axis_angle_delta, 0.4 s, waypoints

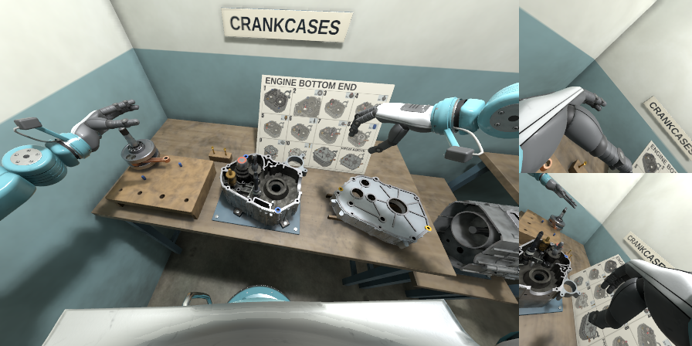R 473 -277 303, 23 18 -96, 74 60 29, 48, tips 15 15 125, 21 78 125, 4 78 126. L 568 337 328, 48 -88 0, -87 -48 12, 96, tips 15 12 123, 24 -105 124, 7 -106 125. Base. Camera 140 -2 605, 61 -1 -79, -2 -100 0

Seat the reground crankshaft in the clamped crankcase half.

right position: 0.0 0.0 0.0; rotation: -0.11 0.97 -0.20 0.5; gripper: 4.8; thumb: 0.0 0.0 0.0; index: 0.0 0.0 0.0; middle: 0.0 0.0 0.0
left position: 4.2 7.9 -4.0; rotation: 0.45 -0.81 0.37 16.4; thumb: 0.0 -0.1 0.0; index: 0.0 0.0 0.0; middle: 0.0 0.0 0.0
base: 0.0 0.1 0.0
